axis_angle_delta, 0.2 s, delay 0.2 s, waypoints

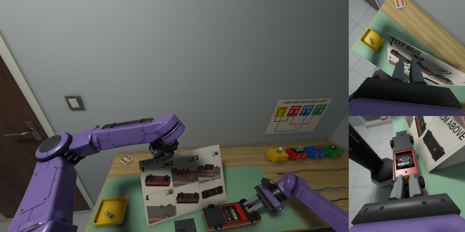R 552 -130 86, -41 63 -66, 83 55 0, 16. L 451 259 317, 20 33 -92, 85 -52 0, 19. Base. Camera 130 40 720, 79 38 -47, 43 -90 0

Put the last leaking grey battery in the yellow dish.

right position: 0.0 0.0 -0.6; rotation: -0.69 -0.59 0.42 1.3; gripper: 0.0
left position: 1.5 -13.5 -3.9; rotation: -0.03 -0.01 -1.00 5.9; gripper: 1.8
base: 0.0 0.0 -0.1
